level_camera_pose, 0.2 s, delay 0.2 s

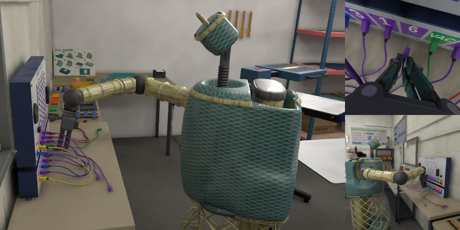R -472 635 1466, -18 97 -17, -26 12 96, 12. Base. Camera 694, 2 30 95, 100 -5 0
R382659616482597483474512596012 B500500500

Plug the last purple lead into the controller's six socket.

R382660616482597483474513596000
